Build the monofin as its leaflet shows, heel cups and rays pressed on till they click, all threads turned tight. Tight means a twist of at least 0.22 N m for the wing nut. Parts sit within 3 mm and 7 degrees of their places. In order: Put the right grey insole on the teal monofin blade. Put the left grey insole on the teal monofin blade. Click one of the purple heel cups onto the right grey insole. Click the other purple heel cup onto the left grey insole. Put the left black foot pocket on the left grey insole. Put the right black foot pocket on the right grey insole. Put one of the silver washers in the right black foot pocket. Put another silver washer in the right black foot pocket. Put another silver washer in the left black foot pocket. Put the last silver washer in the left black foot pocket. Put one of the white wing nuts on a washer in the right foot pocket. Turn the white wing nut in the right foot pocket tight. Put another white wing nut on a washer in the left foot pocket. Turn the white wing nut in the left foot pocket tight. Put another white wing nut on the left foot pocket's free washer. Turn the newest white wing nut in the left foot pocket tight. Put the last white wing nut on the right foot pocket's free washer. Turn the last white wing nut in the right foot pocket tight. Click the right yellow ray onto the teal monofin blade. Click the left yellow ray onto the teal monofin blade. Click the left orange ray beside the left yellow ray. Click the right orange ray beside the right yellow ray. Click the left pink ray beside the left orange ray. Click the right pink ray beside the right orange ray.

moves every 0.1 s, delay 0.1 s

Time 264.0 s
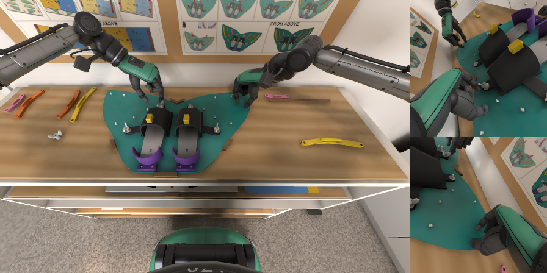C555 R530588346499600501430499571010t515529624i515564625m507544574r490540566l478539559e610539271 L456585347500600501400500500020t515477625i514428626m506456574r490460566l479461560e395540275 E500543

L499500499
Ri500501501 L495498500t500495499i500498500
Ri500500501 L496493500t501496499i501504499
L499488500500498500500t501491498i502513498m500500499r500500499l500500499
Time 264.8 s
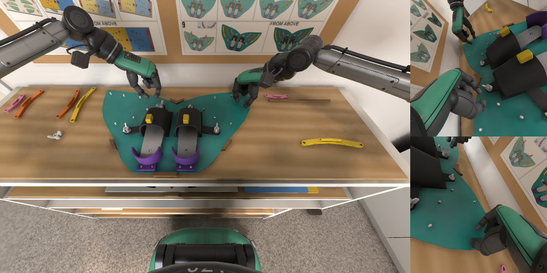C555 R530588346499600501430499571010t515529624i515564625m507544574r490540566l478539559e610539271 L456580345499600501405499468008t516469623i516435624m506456573r490460565l479461559e388538268 E500543

L513500492500453499500t500503501i500499500m500500501r500500501l500500501
L513499493501453499500t500495499i500506499m500500499r500500499l500500499
L510499495501453499500t499502501i499499501m500500501r500500501l500500501
Rt499500500 L505500498500451499500
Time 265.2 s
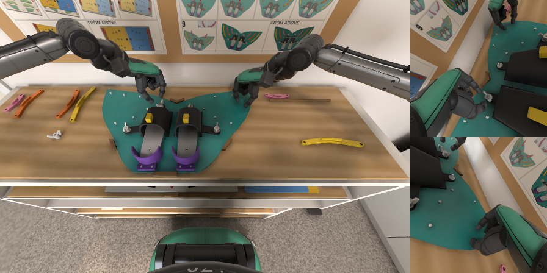C555 R530588346499600501430499571010t515529624i515564625m507544574r490540566l478539559e610539271 L461580342500600501445501417009t515470624i515436625m507456574r490460566l479461559e385534265 E500543

L502500500500450500500t500503501
L501500501500449500500i500499500
Ri499499500 L500503502496461501500e522499524
L499508503488480502500l500500499
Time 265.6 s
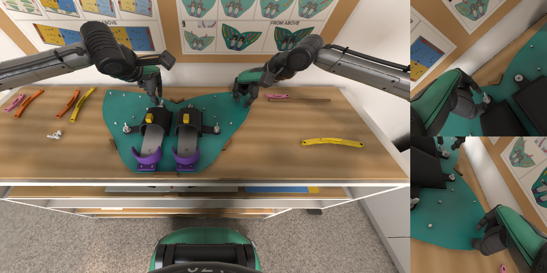C555 R530588346499600501430499571010t515529624i515564625m507544574r490540566l478539559e610539271 L462580342501600501510501401012t515472625i515434625m507456575r490460567l478461560e392535272 E500543

L499512502487494501500r500500499
L500514501492500500500
L500511500
L500507500t500499500
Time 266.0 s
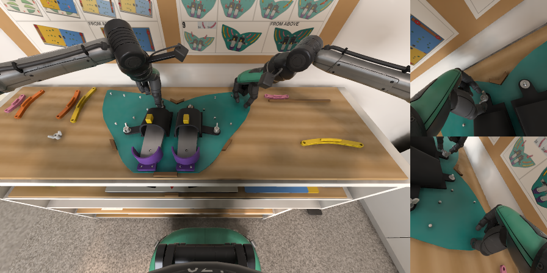C555 R530588346499600501430499571010t515529624i515564626m507544574r490540566l478539559e610539271 L462585342501599488519488403012t515472625i515434625m507456575r490460566l478461559e395536276 E500543

L500504500t500494500i500505500
hold
Rt500501500i499500500 L500500500t500495500i500505500
Lt500495500i501505500
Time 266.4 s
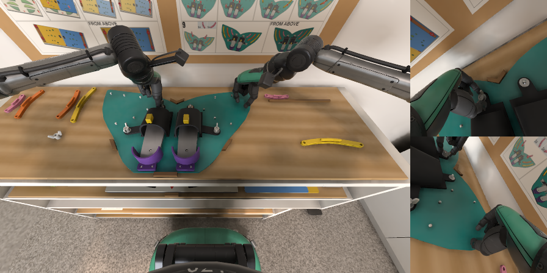C555 R530588346499600501430498571010t515529624i515564626m507544574r490540566l478539559e610539271 L462587342501599488519488403005t515468625i515438626m507456575r490460566l478461559e395536276 E500543

Lt500499500i500501500
Lt500493498i501508498m500500498r500500499
Lt501487495i502514495m500500497r500500497l501499497
Lt502483493i503517493
L500500500500508499500t502484494m500500497r500500497
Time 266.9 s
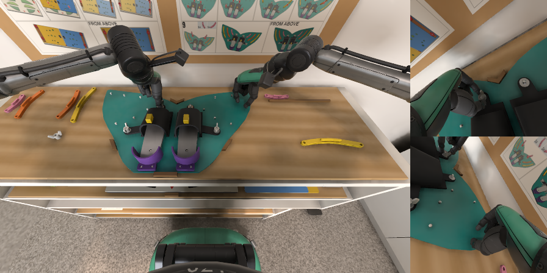C555 R530588346499600501430498571010t515529624i515564626m507544574r490540566l478539559e610539271 L462586342501599488519488403002t515465624i516440625m507456572r490460563l479460557e395536276 E500543

L501500500499522497500t502482494i503517494m500500497r500500497l501500498
L500499500500532496500m500500497l500500498
L500499499502536496500m500500497r500500497l500500498
Ri499501499 L501499499504537496500t499483494m500500497r500500497l500500498e486498485
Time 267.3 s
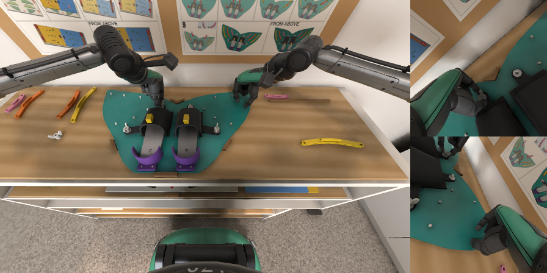C555 R530588346499600501430499571009t515529624i515564626m507544574r490540566l478539559e610539271 L462586342500599488481488403001t519465624i516440626m507456569r490460560l479460555e390537271 E500543

Ri500501499 L501500499506537496500
L501500499507536496500t496484494i503518493m500500497r500499497l500499498
L501500499506536497500
Rt501500500i500500501 L502499499505537498500
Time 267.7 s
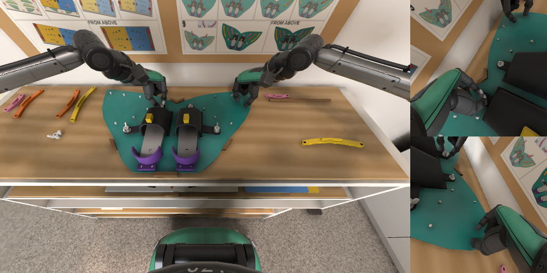C555 R530588346499600500430499571009t515530624i515564625m507544574r490540566l478539559e610539271 L462586342500600497435497424001t519464624i515440626m507456566r491459557l479459552e386537266 E500543

L502500499504537499500m500500497r499499499l500499499
L502500499502537500500
L501500499501537500500
L501500498500537500500t493485494m500499499r500498499
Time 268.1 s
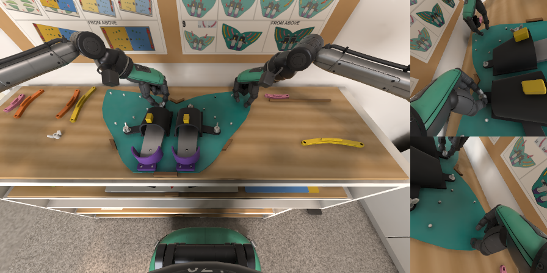C555 R530588346499600501430499571009t515529624i515564625m507544574r490540566l478539559e610539271 L462586342500600501406500465001t521464624i515440626m507456563r490458556l478458551e389540269 E500543

L502500498500538500500e519503520
L502500498500534500500
L501499497499529500500t490485495i504519493
L501499497499524501500
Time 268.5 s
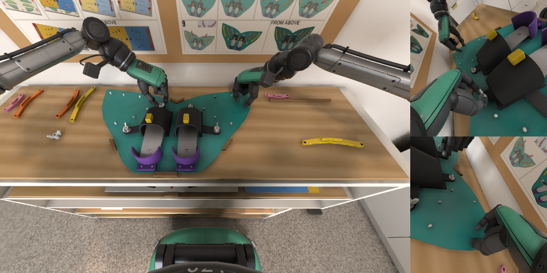C555 R530588346499600501430499571009t515529624i515564625m507544574r490540566l478539559e610539271 L462586342501600502400501509001t522464624i515440626m507455562r490457556l478458551e396541276 E500543

L501500497499523501500t488486495
Ri499501500 L501500497499523501500
Rt499500500 L500500496499523501500t487485494
L500500496499518501500
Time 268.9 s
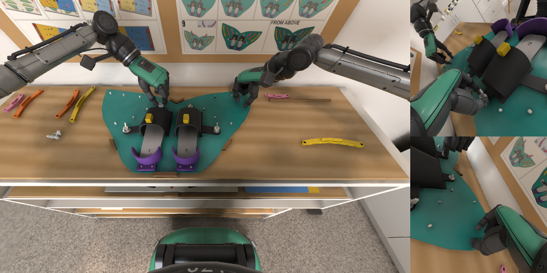C555 R530588346499600501430499571009t516530624i515564625m507544574r490540566l478539559e610539271 L462586343501600502407500537001t523464624i516440626m507455562r490457556l478458551e403541281 E500543

Rt499499500 L499500496499510501500
hold
L499500496
Ri499501500 L500499499500500500500
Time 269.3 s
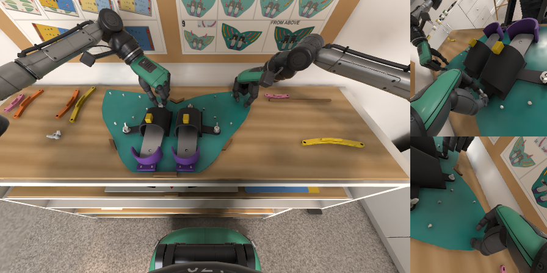C555 R530588346499600500430499571009t515529624i515564625m507544574r490540566l478539559e610539271 L462586343501600502410500544001t524464624i516440626m507455562r490457556l478458551e404541282 E500543

hold
Ri499502500
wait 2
L500500500500500500500
hold
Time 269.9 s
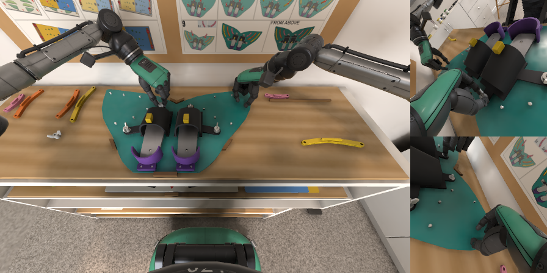C555 R530588346499600500430499571009t515530624i515564625m507544574r490540566l478539559e610539271 L463586343502600502409500542001t524464624i516440626m507455562r490457556l478458551e404542282 E500543

hold
hold
Rt499498501 L500500498498488502500t493491497i501513495
Ri499501501 L499500496498470502500t497498499i500503499
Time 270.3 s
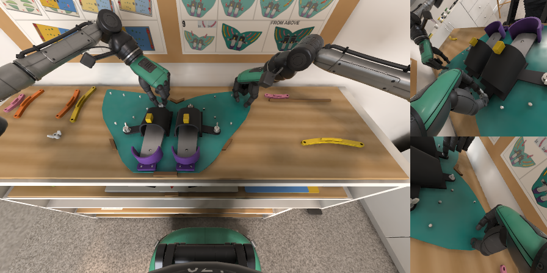C555 R530588346499600501430499571009t515530624i515565625m507544574r490540566l478539559e610539271 L462586343501600502408500540001t524464624i517440626m507455562r490457556l478458551e403542281 E500543

L499500496499460500500t501500500i500499500
L499500498500459499500t503500500i501498501e470496473
L500499499499463499500t504501500i501498500
Ri499500500 L500497500500469499500t501502500i500497500
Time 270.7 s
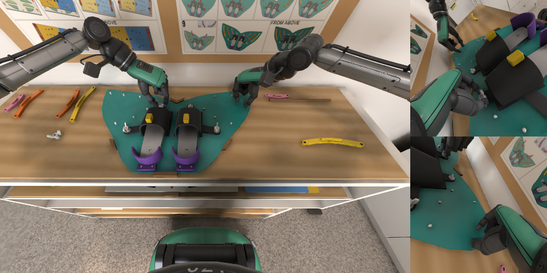C555 R530588346499600501430499571010t514529625i515565626m507544574r490540566l478539559e610539271 L462586342500600501401500488004t523465624i517439626m507455562r490457556l478458551e392541271 E500543

Rt500499500 L500499500500482499500t498505500i499495499m500501503r500501502l500501501
L500499500500493500500t495505500i499496500m500501506r500504503l500502504
Ri500500499 Lt493504500i499498500r500501505l500501503
Lt494503500m499500506r500501503l501501506
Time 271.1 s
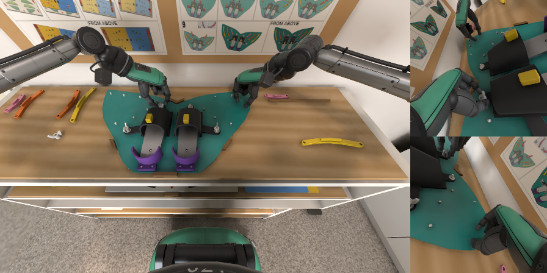C555 R530588346498600501430498571011t514529625i515565626m507544574r490540566l478539559e610539271 L462586342500600500406500466010t521470624i516434626m507456566r490459558l478460553e389540269 E500543

L500498500m499500502r500499505
L500489500t498501500m500500502r500501505l501501504
Rt501499500 L498479499m500500502r500501505l500500502
L491477496500496500500t499500500r500500502l500500501
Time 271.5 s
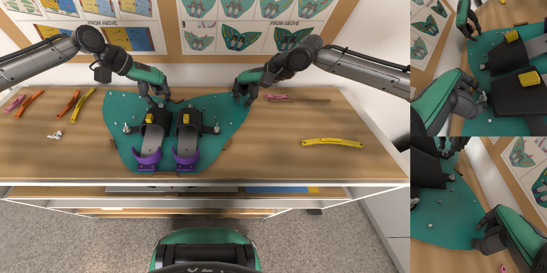C555 R530588346499600500430499571010t515529625i515565625m507544574r490540566l478539559e610539271 L462583342500600501406500466012t516472624i516434626m506456570r490460564l479461559e389539269 E500543

Rt501500500 L482482493500491500500t499502500i499498500m500500502r500500501
L474489489500486500500m500500502
L469494487500483500500m500500502
L467497486500481500500m500500502
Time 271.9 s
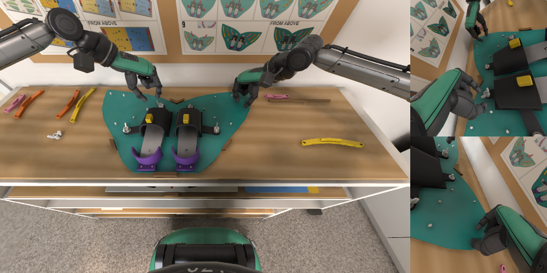C555 R530588346499600500430499571010t515529624i515565625m507544574r490540566l478539559e610539271 L454576339500600501412501453014t515474624i515432626m506456573r490460566l478461559e382536260 E500543

L467499487500480500500
L467500486499480500500
L467500486499481500500
L467499486500481500500
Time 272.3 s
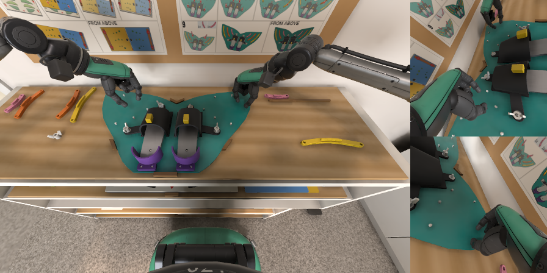C555 R530588346499600500430499571010t515529624i515565625m507544574r490540566l478539559e610539271 L441576333500600501428501430015t515474624i515432626m507456574r490460566l478461559e375534245 E500543

L467500487500481500500
L467500487500480501500
L467500487500480501500
L467499486500481500500
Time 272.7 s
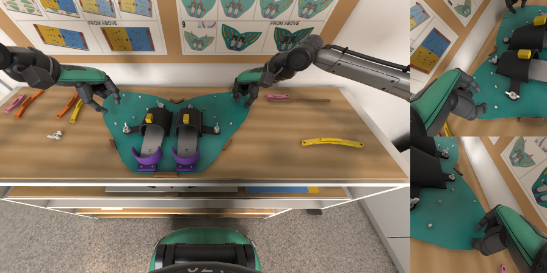C555 R530588346499600500430499571010t515529624i515565625m507544574r490540566l478539559e610539271 L427576327500600501450501413015t515474624i515432626m507456574r490460566l478461559e372531232 E500543

L467500486499481500500
L467500486499481500500
Rt501500500 L468500486500481500500e500497473
L467499487500481500500
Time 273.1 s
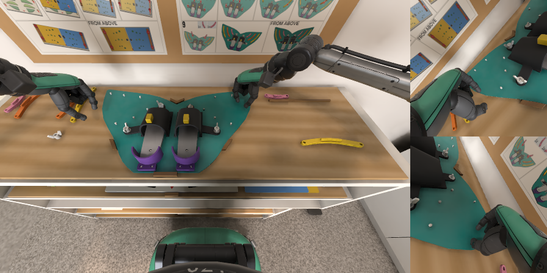C555 R530588346499600500430499571010t515529624i515565625m507544574r490540566l478539559e610539271 L414576321500600501476501403015t515474624i515432626m507456574r490460566l478461559e372528219 E500543

L467500487500480501500
L467501487499480501500
L468503486499481500500
L470506487500482500500
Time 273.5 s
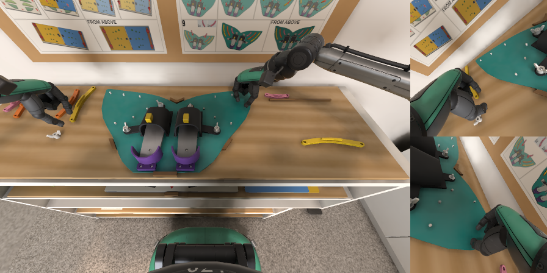C555 R530587346499600500430499571010t515529624i515565625m507544574r490540566l478539559e610539271 L400576316500600501503501400015t515474624i515432626m507456574r490460566l478461559e373526210 E500543

L473509489500484501500
Rt501501500 L480514492500489501500
L487517494499494500500
L493512497
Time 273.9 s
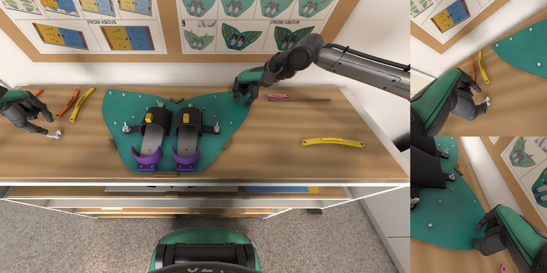C555 R530587346499600500430499571010t515529624i515565625m507544574r490540566l478539559e610539271 L390580312499600501523501403015t515474624i515432626m507456574r490460566l478461559e374524205 E500543

hold
hold
hold
L501501501
L501504502
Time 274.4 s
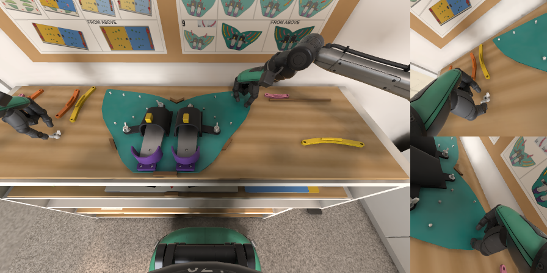C555 R530587346499600500430499571010t515529624i515565625m507544574r490540566l478539559e610539271 L389582311500600500524500403015t515474624i515432626m507456574r490460566l478461559e374524205 E500543

Rt501501501 L501506502501499500500
L501506501
L501505500
L500506500
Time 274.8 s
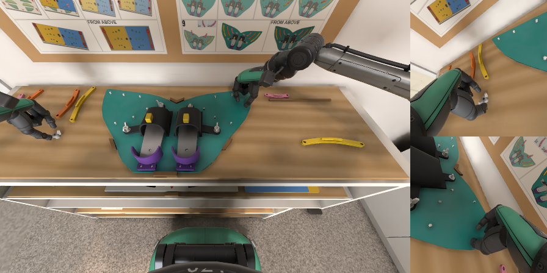C555 R530587346499600500430499571010t515530625i515565625m507544574r490540566l478539559e610539271 L390585312500600501524501403015t515474624i515432626m507456574r490460566l478461559e374524206 E500543

L500506500
Rt501500499 L500506500
L500506500
L500506501
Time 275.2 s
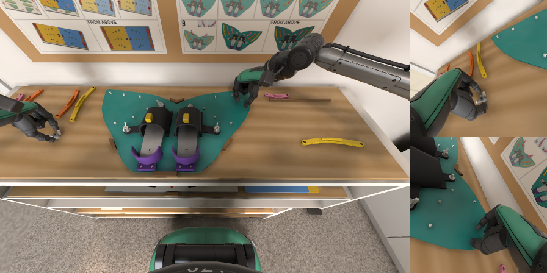C555 R530587346499600500430499571010t515529624i515565625m507544574r490540566l478539559e610539271 L390587312500600501524501403015t515474624i515432626m507456574r490460566l478461559e374524206 E500543

L500506500
L500506500
L500506500
R500500500 L500500500
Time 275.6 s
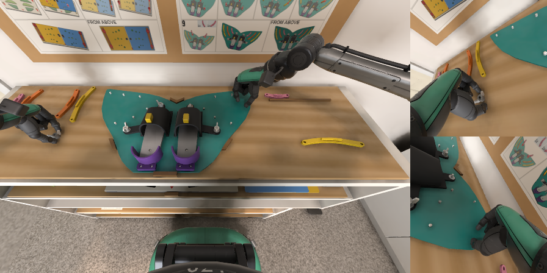C555 R530588346499600500430499571010t515530624i515565625m507544574r490540566l478539559e610539271 L390589312500600502524502403015t515474624i515432626m507456574r490460566l478461559e373524207 E500543

hold
Ri500499501
hold
hold
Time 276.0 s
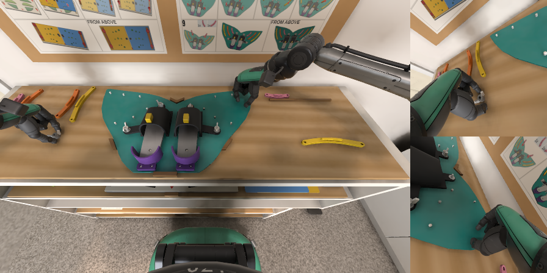C555 R530587346499600500430499571009t516530624i515564626m507544574r490540566l478539559e610539271 L390589312500600501524501403015t515474624i515432626m507456574r490460566l478461559e374524206 E500543

Li500500499
Rt499500500 Lt500496500i501506499
Lt500495500
Li500504500
Ri500500499 L499500500t500495500i500503501
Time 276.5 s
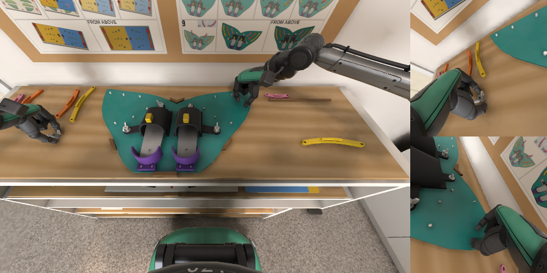C555 R530587346499600501430499571009t515530624i515564626m507544574r490540566l478539559e610539271 L390589312500600501524501403010t515471624i516437625m507456574r490460566l478461559e373524206 E500543

Lt500496500i500503501
Ri500501499 Lt500495500i500504500
L500500500t500495500i501507500
Lt500495500i501507500
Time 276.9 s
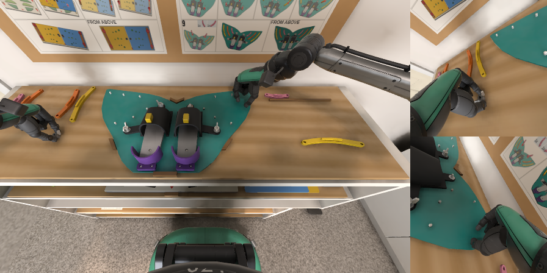C555 R530587346499600500430499571009t515530624i515564625m507544574r490540566l478539559e610539271 L390589312500600501524501403004t515467625i515439626m507456574r490460566l478461559e374524206 E500543

Lt500498499i500504499
Ri500500501 Lt500494498i501507497m500500499r500500499l501500499
Rt500499501 Lt501489496i502511495m500500497r500500497l501500497
Lt501488496i502511496
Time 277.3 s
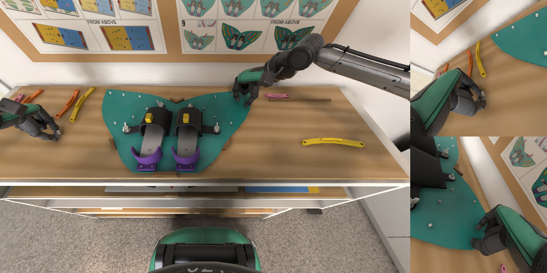C555 R530587346499600500430499571009t515530624i515564625m507544574r490540566l478539559e610539271 L390589312500600501524501403002t515466625i516441626m506456574r490460565l479461559e374524206 E500543

Lt502487496i502512496m500500497r500500497
Lm500500497r500500497l500500498
Lm500500497l500500498
Rt500500499 Lm500500497r500500497l500499498
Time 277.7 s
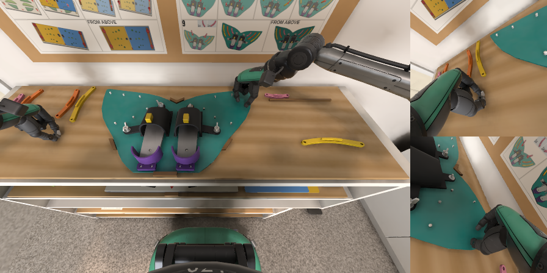C555 R530587346499600500430499571010t515529625i515564626m507544574r490540566l478539559e610539271 L390589312500600501524501403001t515465624i516441626m507456570r490460561l479460556e374524206 E500543

hold
Ri499500499 L500498500m500500497r500499497l500499498
L500492500
L502484500
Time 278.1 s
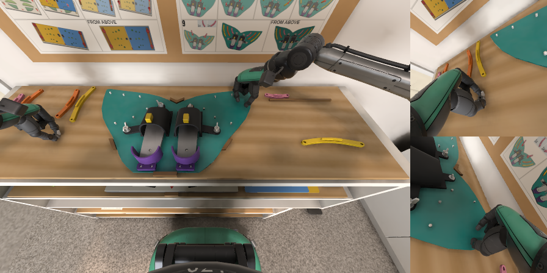C555 R530587346499600500430499571009t515529624i515564625m507544574r490540566l478539559e610539271 L390588312500600501524501403002t515465624i516441626m507456566r490459558l479459553e374524206 E500543

L506473501500501500500m500500497r499499498l500499498
L514469504500505501500
Rt500500501 L524472507500511501500
L532480510499517500500m500499499r500498499
